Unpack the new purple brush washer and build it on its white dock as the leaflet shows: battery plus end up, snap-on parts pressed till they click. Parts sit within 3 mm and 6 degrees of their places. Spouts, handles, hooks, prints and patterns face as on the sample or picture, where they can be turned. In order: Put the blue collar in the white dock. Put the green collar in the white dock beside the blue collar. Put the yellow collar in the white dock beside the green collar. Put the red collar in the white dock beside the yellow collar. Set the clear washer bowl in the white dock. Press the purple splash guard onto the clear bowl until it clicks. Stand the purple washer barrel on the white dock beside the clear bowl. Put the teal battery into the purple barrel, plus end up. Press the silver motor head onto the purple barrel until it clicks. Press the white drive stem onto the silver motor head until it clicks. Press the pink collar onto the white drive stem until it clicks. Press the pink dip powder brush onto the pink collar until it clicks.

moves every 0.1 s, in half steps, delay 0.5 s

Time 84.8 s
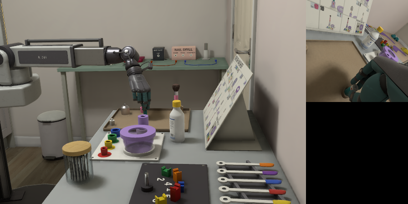C516 R487600593501600501538500408010t515534622i524560622m506558623r491532578l482532571e448551623

R502496499r500499496l501499496
R503492501t501516493r500499496l501499496
R501486502m500493496r500499496l501500496
R500482500t500512495i498494498m501495497r500499496l501500497
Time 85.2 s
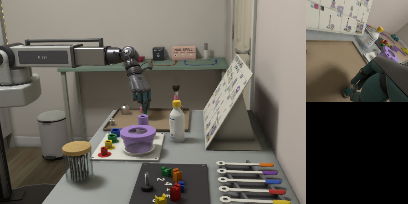C516 R487600593501600501538500408006t516538621i524561623m506558623r492531576l483531567e448551623

R502478499r500499496l501500497
R502476496m500495498r500499496
R501470480r500499496l500501498
R502464458
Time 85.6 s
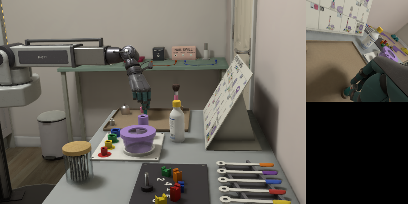C516 R487599593501600501538500408005t516538621i524560622m505556622r492530572l483530563e449549623

R502460434
R503464417i499493498r500501497l500500499
R502464408
R503466405
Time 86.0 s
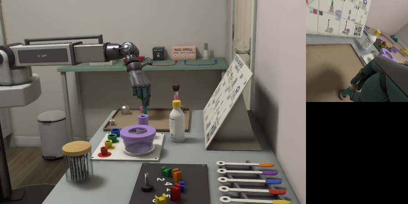C516 R487594593501600501538500408006t516537621i523560622m506557622r492528568l484530559e449545622

R503468405t500514494i498491497m500494497
R502468403t501515494m500493497
R500468405t501517493i498490497m500492496
R501470406
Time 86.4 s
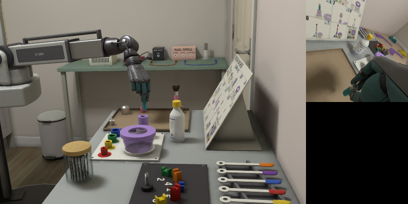C516 R487586577501600501538501408006t516538621i524560622m506557622r492528565l483531557e450538607

R503476410i498489497
R502488418
R502506444
R502518470
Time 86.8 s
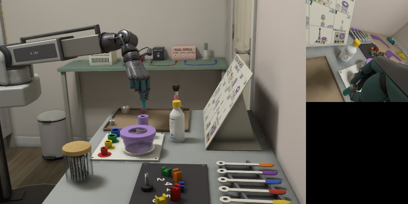C516 R488579557500600501538501408006t516538621i524560622m506557622r492529564l483531556e451532589

R501516490
hold
R501500502
hold
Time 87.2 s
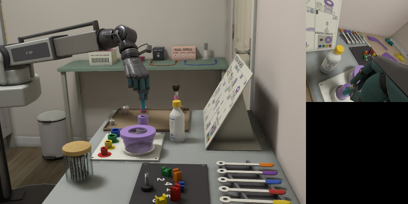C516 R488575538501600501538501408006t516538621i524560622m506557622r492529564l483531556e453530574

hold
hold
hold
R502500503
